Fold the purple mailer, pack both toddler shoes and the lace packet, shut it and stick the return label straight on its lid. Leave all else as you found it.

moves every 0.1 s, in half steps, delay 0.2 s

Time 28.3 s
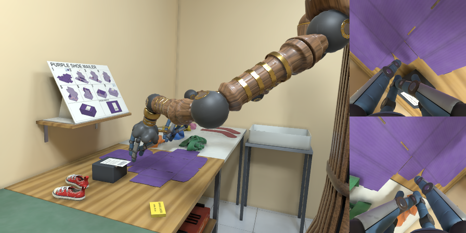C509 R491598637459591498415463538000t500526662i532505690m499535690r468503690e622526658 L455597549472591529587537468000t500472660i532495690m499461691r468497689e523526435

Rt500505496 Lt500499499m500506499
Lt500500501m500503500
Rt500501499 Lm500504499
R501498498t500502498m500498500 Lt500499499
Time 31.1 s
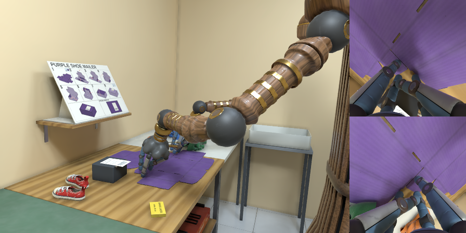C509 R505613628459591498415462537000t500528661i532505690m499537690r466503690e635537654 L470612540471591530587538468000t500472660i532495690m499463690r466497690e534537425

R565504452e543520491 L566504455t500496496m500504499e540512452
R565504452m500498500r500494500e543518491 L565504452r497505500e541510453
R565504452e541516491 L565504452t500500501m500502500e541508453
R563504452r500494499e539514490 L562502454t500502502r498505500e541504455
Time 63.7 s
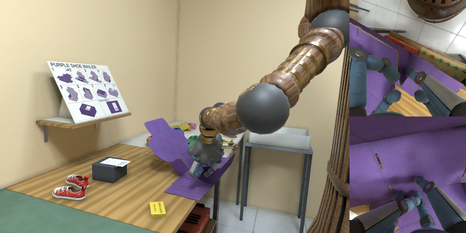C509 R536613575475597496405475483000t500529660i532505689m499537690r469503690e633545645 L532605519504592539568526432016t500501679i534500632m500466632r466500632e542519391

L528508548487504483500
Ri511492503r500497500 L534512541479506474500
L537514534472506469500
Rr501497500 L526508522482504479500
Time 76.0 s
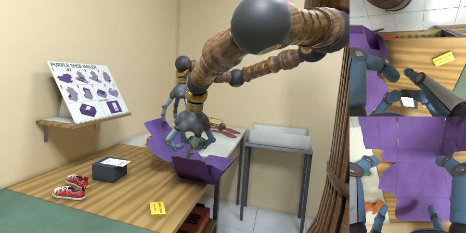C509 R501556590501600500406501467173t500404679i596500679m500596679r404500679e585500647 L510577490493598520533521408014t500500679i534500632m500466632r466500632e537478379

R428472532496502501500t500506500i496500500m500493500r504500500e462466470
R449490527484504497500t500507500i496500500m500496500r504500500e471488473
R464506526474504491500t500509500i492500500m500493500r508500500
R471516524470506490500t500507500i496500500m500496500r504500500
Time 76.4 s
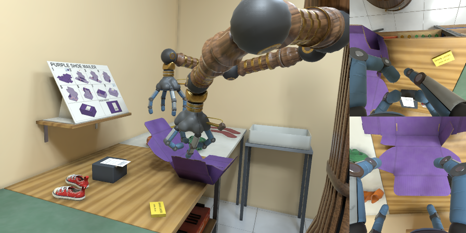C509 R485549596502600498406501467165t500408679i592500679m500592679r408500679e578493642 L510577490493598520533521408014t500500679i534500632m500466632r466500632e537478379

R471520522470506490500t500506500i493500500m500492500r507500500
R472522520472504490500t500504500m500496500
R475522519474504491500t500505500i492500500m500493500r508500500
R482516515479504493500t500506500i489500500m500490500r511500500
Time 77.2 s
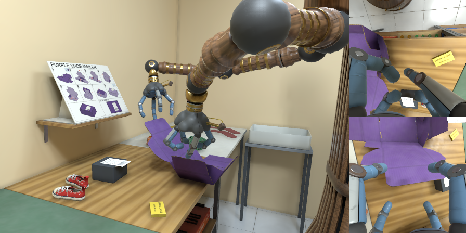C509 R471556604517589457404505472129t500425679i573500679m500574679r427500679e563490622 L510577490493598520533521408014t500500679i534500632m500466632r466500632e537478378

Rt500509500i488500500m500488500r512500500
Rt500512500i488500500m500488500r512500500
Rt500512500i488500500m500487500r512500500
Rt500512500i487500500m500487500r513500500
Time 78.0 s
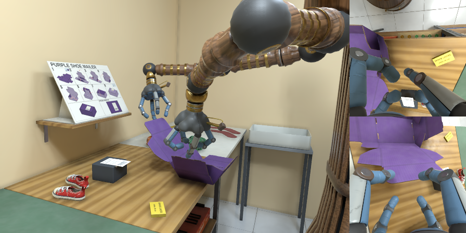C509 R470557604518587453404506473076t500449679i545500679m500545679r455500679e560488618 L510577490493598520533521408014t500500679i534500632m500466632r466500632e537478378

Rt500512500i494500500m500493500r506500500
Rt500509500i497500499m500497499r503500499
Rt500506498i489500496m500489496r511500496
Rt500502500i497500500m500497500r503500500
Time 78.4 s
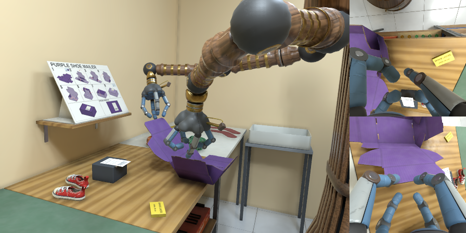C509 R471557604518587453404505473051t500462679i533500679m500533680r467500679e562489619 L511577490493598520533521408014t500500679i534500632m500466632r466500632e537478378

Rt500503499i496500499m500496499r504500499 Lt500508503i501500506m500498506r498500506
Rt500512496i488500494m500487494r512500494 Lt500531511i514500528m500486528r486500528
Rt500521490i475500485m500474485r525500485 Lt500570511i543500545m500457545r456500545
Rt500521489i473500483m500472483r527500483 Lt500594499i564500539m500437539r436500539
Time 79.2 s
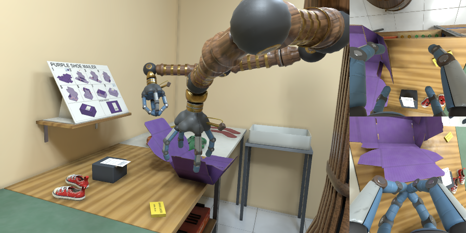C509 R471557604518587453404505473004t500486670i510498668m500509668r490499668e561489619 L511577490493598520533521408167t500594685i594500680m500407680r406500680e537478378

Rt500505497i492500495r508500494
Rt500484507i521500510m501521510r479500510
Rr478500510
R514508496 Lt500499500
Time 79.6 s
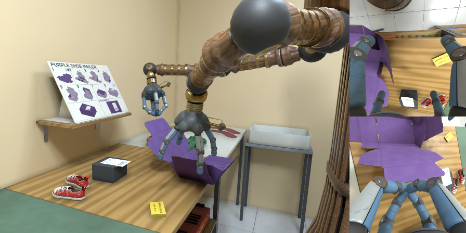C509 R471557604518587453404505473005t500486671i510498669m500510669r490499669e561489619 L510577490493598520533521408195t500611679i609500679m500391679r391500679e537478378

R524518491
R529524489i503501501r498501501
R527522490
R525522489m499500500
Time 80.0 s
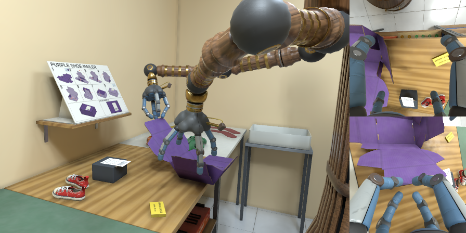C509 R473560603518587454404506473040t500470678i530498678m501530679r469498678e566495625 L510577490493598520533521408195t500610679i609500679m500390679r391500679e537478378

R525522489i499501500m499499500r501501500
R525522489e514518509
R524522491e512514508
R518514496
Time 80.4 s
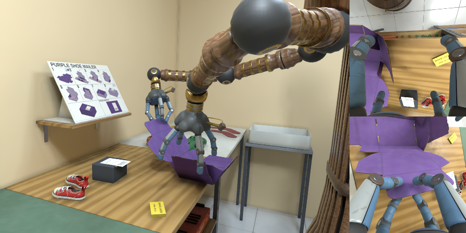C509 R477565600518587454404505473041t500470678i530499678m500530679r470499679e570500628 L511577490493598520533521408195t500610679i609500679m500390679r391500679e537478378

hold
hold
R503498499m500499500r501500500
Rt500504500i496500500m500495500r505500500
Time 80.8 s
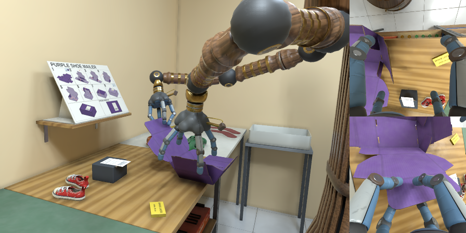C509 R480568599518587453404505473040t500470678i530500678m500530679r470500679e573503631 L511577490493598520533521408195t500610679i609500679m500390679r391500679e537478379

hold
Ri496500500m500495500r505500500
Rt500504500i496500500m500495500r505500500
Ri496500500m500495500r505500500
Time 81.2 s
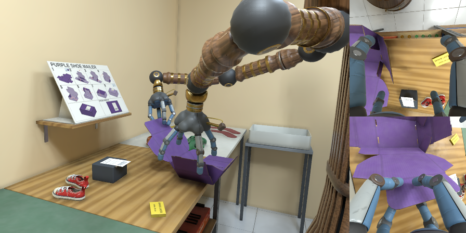C509 R480568599518587453404505473034t500473678i527500679m500526679r473500679e573503631 L510577490493598520533521408195t500610679i609500679m500390679r391500679e537478379

Rt500504500i496500500m500495500r505500500
Rt500504500i495500500m500495500r505500500
Rt500504500i495500500m500495500r505500500
Rt500504501i495500501m500494500r505500500
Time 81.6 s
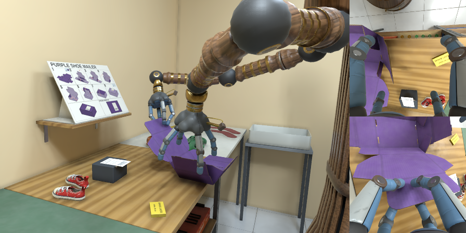C509 R480568599518587453404505473025t500477678i523500679m500521679r479500679e573503631 L510577490493598520533521408195t500610679i609500679m500390679r391500679e537478379

Rt500504501i495500500m500494500r506500500
Rt500505501i495500500m500494500r506500500
Rt500500499i494500499m500499499r506500499
Ri494500500r506500499
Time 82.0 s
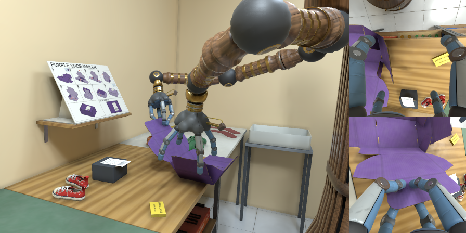C509 R480568599518587453404505473015t500482680i517500679m500516680r485500679e573503631 L510577490493598520533521408195t500610679i609500679m500390679r391500679e537478379

Rt500498499i494500500r501500499
Rt500511495i489500493m501485492r513500492
Rt500521489i474500481m501470481r528500480
Rt500529482i463501468m501458469r540500468
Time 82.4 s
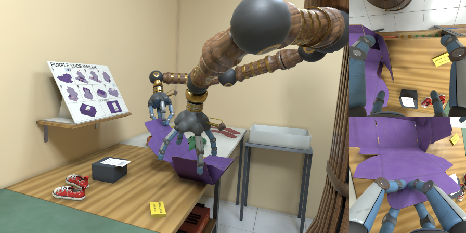C509 R480568599518587453404506473015t500481679i513500680m499516680r488500680e573503631 L510577490493598520533521408195t500610679i609500679m500390679r391500679e537478379

Ri463502469m501460469r540500468
hold
Rm502462470r538500469
hold
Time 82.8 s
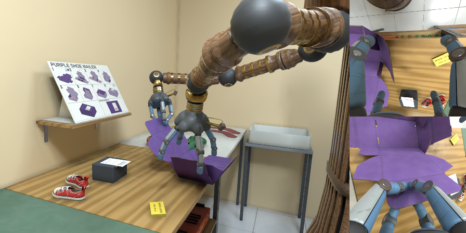C509 R480568599518586453404506473004t500488677i510499678m499512678r490500678e573503630 L511577490493598520533521408195t500610679i609500679m500390679r391500679e537478379

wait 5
Ri464503471
R504498499
R516486495502500505500
R532472488505500510500
R544464481506500515500 L510500489499502497500t500495500i495500500m500504500r505500500
R552462478507500515500 L526506456495502490500m500510500r506500500
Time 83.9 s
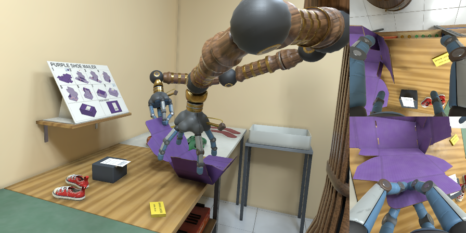C509 R481567599517587454404505473004t500488677i510499678m499512678r490501678e575504633 L510577490493598520533521408195t500610679i609500679m500390679r391500679e537478379

R557462475507500515500 L536518432493502483500t500495500i495500500m500505500
R558464473507500515500i465504471m502461469e552520539 L536534432493502483500t500497500i495500500m500504500r505500500
R558470473506498515500e548518533 L528554448494502487500t500497500i495500500m500502500
R558472473506498515500e546520526 L513574475496502492500t500497500
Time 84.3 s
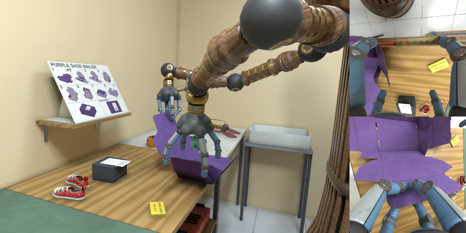C509 R493558593505591460404494473004t500488677i510499678m499511678r490501678e592512647 L516580479502599516533515407187t500604679i604500679m500398679r397500679e543476372

R558476473506500515500e545522522 L506572496t500497500
R560478472506500515500e544520519 L501540503t500498501i496500501m500504501r505500501
R563480471506498515500 Lt500501500i501500500m500500499r500499500
R565484470506498515500 Lt500498501i496500501m500503501r504500501
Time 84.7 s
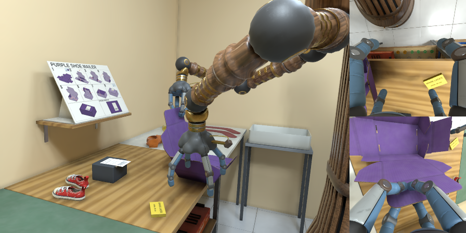C509 R505552587493593465405483473004t500488677i510499678m499511678r490501678e603517653 L519595474508599515533511406180t500600679i599500679m500400679r400501679e544484373

R555488474507498511500 Lt500499499i502500499m500499499r498500499
R529494489
R507500498500500500500i466505472m501462469r538499469
R500500500498500499500 Lr499500500
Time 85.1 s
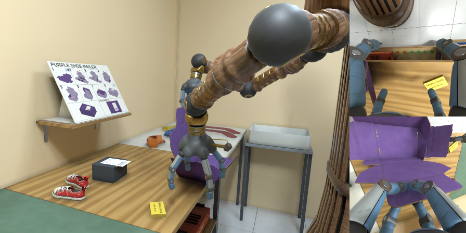C509 R517549581484594470408475471004t500488677i510499677m500511678r490501678e610521655 L519595474507599514533511406177t500599679i598500679m500402679r402500679e544484373

hold
R504498501
hold
R501498503 L504496501
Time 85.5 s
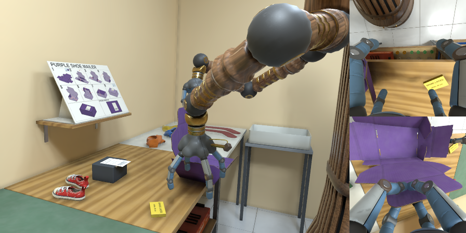C509 R517549581484594470408475471004t500488677i510499678m500511678r490501678e610521655 L519595474507599514533511406179t500599678i600500679m500401679r400500679e543484373

L504496501
R501500503 L504498501
hold
Ri466506472m500461469
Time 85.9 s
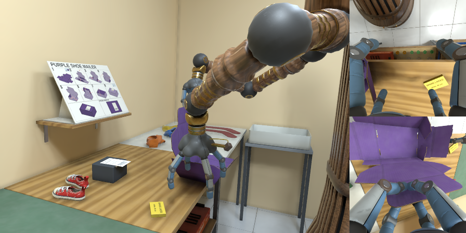C509 R517549581484594470408475471004t500488677i510499678m500511678r490501678e610521655 L519595474507599514533511406179t500599678i600500679m500401679r401500679e544483373

L504498501
L514504513503498503500
L526510528509496505500
L531508538513496506500
L529502546514498509500i499500500r501500500
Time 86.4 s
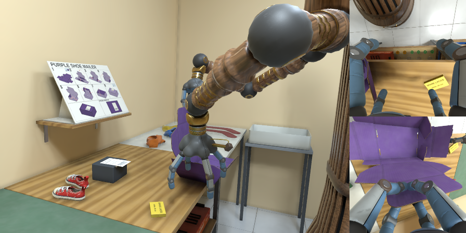C509 R516550582484594470408475471004t500488677i510499677m500511678r490501678e610521655 L521596476506599516533513407179t500599678i600500679m500401679r401500679e545487373

Rt501524483i466507473 L527498545510496514500e507534504
L526494543504494518500e504538508
L524492540503494522500
L525492538500494523500i501500500m500499500r499500500
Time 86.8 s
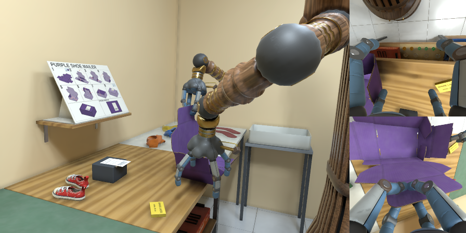C509 R517549582484594470408475471004t500488677i510499678m500511678r490501678e610521655 L526596485498597524535523409178t500599678i599500679m500401679r401500679e548493372

L525490538500494523500
L524492540501492522500
L525494538499492521500
L524496534495490520500t500501500i501500500m500498500r499500500
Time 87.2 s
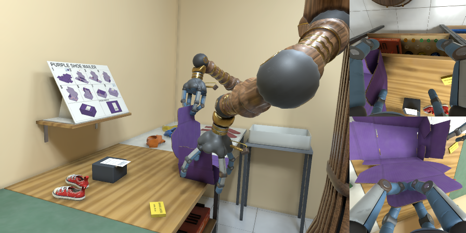C509 R517549582484594470408475471004t500488677i510499678m500511678r490501678e610521655 L530594495479595525534531411179t500599678i600500679m500401679r401500679e550508376

Rt501524483i467508473m500461468 L523498533494490517500
L525498532492490516500
L525498532492488516500t500501500i501500500m500498500r499500500
L523500531492488516500t500499500i499500500m501501500r501500500
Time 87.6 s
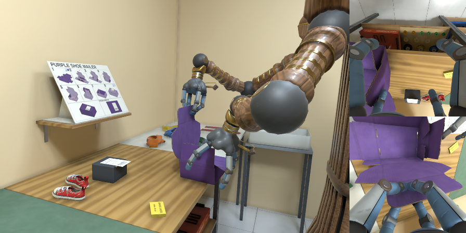C509 R517550582484594470408475471004t500488677i510499678m500511678r490501678e610521655 L534594501466592521536533413181t500600678i600500679m500399679r400500679e549519383

R510498497501500503500 L513500524495492513500m501502500
R517496493502500507500 L501500515497496508500t500498500i498500500m501502500r502500500
R520496490504500508500 L492500510500500506500t500498501i497500501m500502501r503500501
R520496490504500508500e513502506 L490500511500500506500t500494502i490500502m500508502r509500502
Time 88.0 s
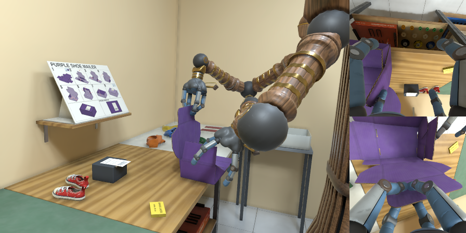C509 R517550582484594470408475471004t500488677i510499678m500511678r490501678e611521655 L537593507455588514540534415180t500600678i600500679m500400679r400500679e547531396

R520498492504500508500 L490502511501500504500r509500502
R520498492504500508500 L490500511501500504500t500494501i490500502m501508501r509500501
R520496492504500508500 L490500509502500505500t500495500i492499501m501507501r507500501
R520498490504498508500 L490500509502500505500t500494500i491499500m501508500r507500500
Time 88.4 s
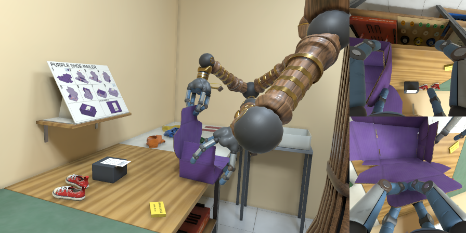C509 R521549579477593473410469470004t500488677i510499678m499511678r490501678e615523656 L535593510451586514539536415167t500594680i592501680m499408681r408500681e546533400

R520500490504498508500t501524483i467509474m499461468r538498468 L490500509500498506500t500493500i491499500m501508500r508500500
R520500490504500508500 L490500509500498506500t500492500i489500500m500510500r510500500
R520500492504500508500 L498500512501502504500t500491500i488500500m500511500r512500500
R520502490504500508500 L505502516501506503500t500490499i486500499m500512499r513500499
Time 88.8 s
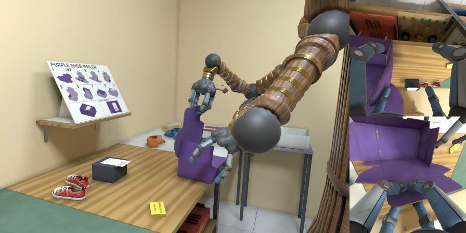C509 R525549578472593475412465468004t500488677i510499678m499511678r490501678e618525656 L532593512448584515538538416152t500588680i585500680m500416681r416500681e545533401

R520502490504498508500 L511502518501508503500t500489499i485499498m502513498r514500498
R520502490502498505500 L513502519499510502500t500487498i484499497m503514497r514500497
R513502492501500503500 L513502517500508500500t500501499i506498499m503494499r493500499
Rt501523483i468509474 L512504515499506497500t500499500i506498500m503493500r494500500
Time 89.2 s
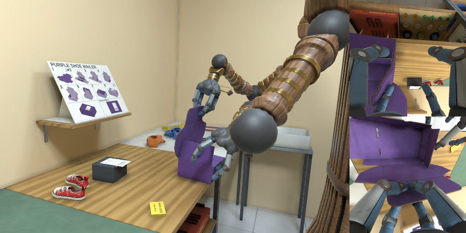C509 R528549577466591478414460467003t500488677i510500677m499511678r490501678e622527656 L532594516447583517534540415126t500576679i571502680m497430680r430500680e544534403

R504502495500498500500t501523483 L511506512499506497500t500502500i509497500m504490500
Rt501523483 L511506512499506497500t500498500i501500500m505492500
Rt501523483i468509475m500460467 L509504510i499500500m507491500
Rt501523483 Lm507490500
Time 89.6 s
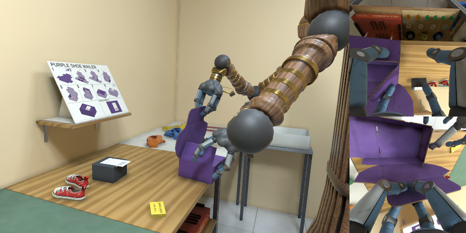C509 R530549576464591479415459467003t500488677i510500677m499511678r490501678e623528656 L534595519448583519531539413119t500572679i572500679m495433679r429500679e543535405

Rt501523484 Lm508489501
Lm509488501
Rt501523484 L503502503t500498500i498500500m510492501r502500500
Rt501523484 L497508509501512490500i497500500m507500501r503500500
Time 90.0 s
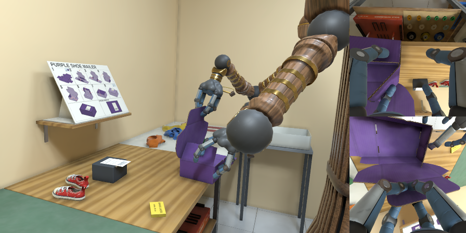C509 R530549576464591479415459467003t500488677i510500677m499511678r490501678e623528656 L535595520449583520530539413118t500571679i572500679m494433678r429500679e543535406

Rt501523483 L488514517507524479500t500493500i491500500m506509500r510500499
Rt501523484 L487518514509524474500t500490499i485500499m505516499r515500498
Rt501523484 L489516507510518472500
Rt501523484 L493518502510516472500t500500501i499499500m503497501r498500501
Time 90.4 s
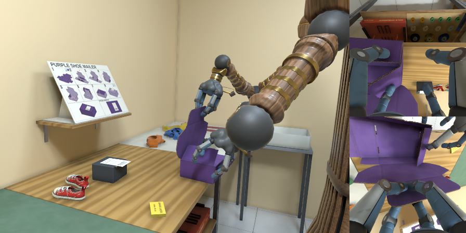C509 R530549576465591479415459467003t500488677i510500677m499511678r490501678e623528656 L534597522457586526526540412114t500569679i569501679m496435678r432500679e542531402

Rt501523484 L495516502510514472500t500501501i501499501m504494502r495500502
Rt501523484 L503510510507510479500m504492502e482470496
Rt501523484 L510502520501504492500t500498500i499500500m503498501r501500500e479492518
R502500501t501523484 L517500525496502499500t500497499i496500499m501505499r505500499
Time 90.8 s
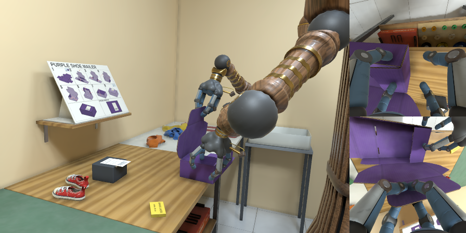C509 R530549576465591479415459467003t500488677i510500677m499511678r490501678e623528656 L533601524479590537524542412104t500563679i563500679m498439678r438500679e540522395

R502500501t501523484r539498468 L519500525496502501500t500493499i489500498m500513498r512500498
Rt501523484 L518500527497502501500t500486497i479500495m500523495r521500495
Rt501523484i469510476 L517500525497502501500t500481496i473500493m501529493r527500493
Rt501523484 L512500515497502501500t500503501i505499502m501495502r493500502
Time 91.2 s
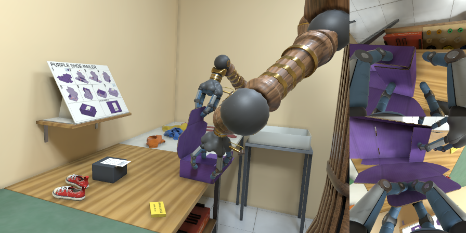C509 R530549576465591479415459466003t500488677i510499678m499511678r490501678e623528656 L536601529483591538523541412100t500560678i559500678m499440678r442500678e537523400

Rt501523484i470510477 L506498506i512498503m501484504r488498503
Rt501523484 L503500503t500514503i517498504m500476505r484496503
Rt501523484 Lt500505501i508499501m500484502r489497501
Rt501523484 Lt500501500i501500500m500490501r496499500
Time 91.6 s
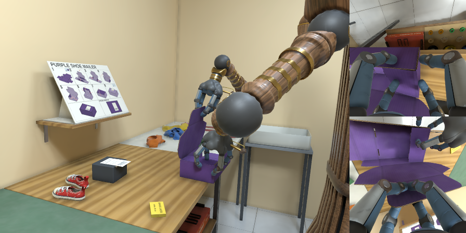C509 R530549576465591479415459466003t500489677i510499678m499511678r490501678e623528656 L538601532483591537522540411086t500554678i553501678m500449678r447502678e536525404

Rt501523483i469510476 Li498500500r502500500
Rt501523484 L501500498m500499500
Rt501523484i470510477m499460466 Li498500500m500502500r504501500
Rt502523484 L501500498i497500499m500504499
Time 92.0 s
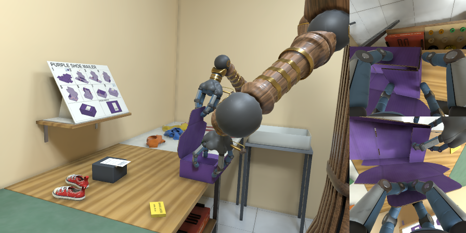C509 R530549576465591479415459466003t500489677i510500678m499511678r490501678e623528656 L538601533483591537522540411107t500559679i561500679m500433680r439499679e535525404

Rt502523484 Lm500506499r503500499
Rt502523483i469510476 Lm500507499
Rt502523484 Li497499499m500507499r503500499
Rt502523484 Lm500507500
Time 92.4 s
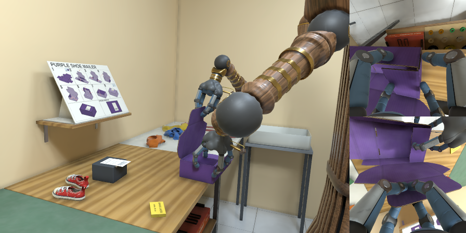C509 R530549576465591479415459467003t500489677i510500678m499511678r490501678e623528656 L538601532483591537522540411103t500559679i560501679m500436679r440500679e536525404

Rt502523484i470511477 L502500501i496499500m499507500r503500500
Rt502523484 Lr504499500
Rt502523484 Lm499505500
Rt502523484
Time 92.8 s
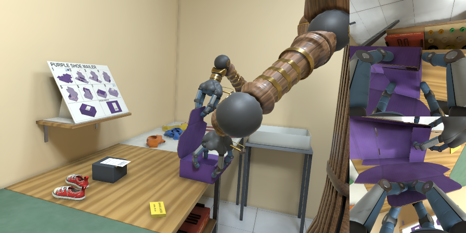C509 R530549576465591479415459467003t500489677i510500678m499511678r490501678e623528656 L538601533483591537522540411098t500559679i559501679m500441679r440501679e536525404

Rt502523484
Rt502523484 L502500501500494500500
Rt502523484r539497467 L501500503498490499500t500498500i498499499r502499499
Rt502523484i471511478m499459466 L501504503492492499500t500497500i494499499m500506499r506500499
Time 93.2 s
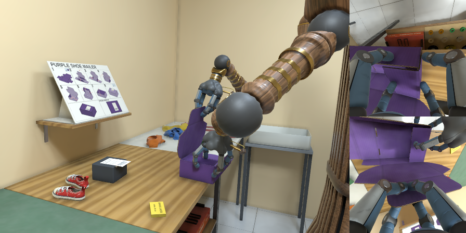C509 R530549576465591479415459467003t500489677i510500678m499511678r490501678e623528656 L538601533482591537523540411096t500559679i559501679m500443679r441500679e536526404

Rt502523484 L503506503486494497500t500491498i486499497m500514497r514500497
Rt502523484 L503506503483496494500t500484495i475499493m500525492r525500493
Rt502523484 L505508504483496494500t500476492i464500487m500535486r536499487
Rt502523484 L504510501487496495500i472500489m500525490r531498489
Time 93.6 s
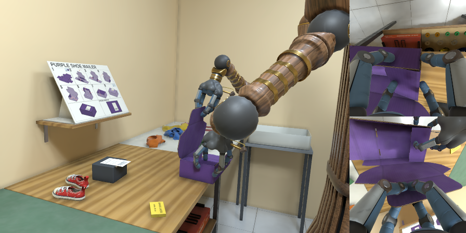C509 R530549576465591479415459466003t500489677i510500678m499511678r490501678e623528656 L538602533483595528528532409078t500552677i550500677m500454677r448501677e533527411

Rt502523484i471512478 L503512499491498495500t500487497i481499494m500512498r523498493
Rt502522484 L501514498492500493500t500499501i495498500m499495505r508497499
Rt502522484 L501518498492500491500t500503502i500498502m499493505r502498501
Rt502522484 L501520498492500491500t500503500i502499500m500498500r499499500
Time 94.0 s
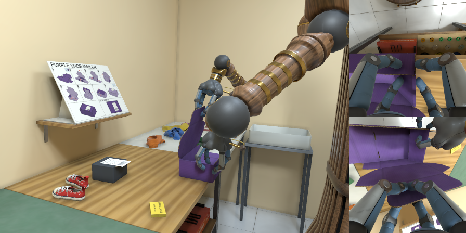C509 R530549576465591479415459466003t500489677i511499678m500511678r490501678e623528656 L539604532486597521531524408043t500536673i534503672m500473670r464503673e531528415

Rt502523484 L501520498494500494500t500499499i500500499m500505496r499500500
Rt502522484m499459465 L502516494t500496499
Rt502522484 L503512491503500499500t500508506i512498507m499487507r489497506
Rt502523484 L503510491506500502500t500508505i507497505m499491507r495496504
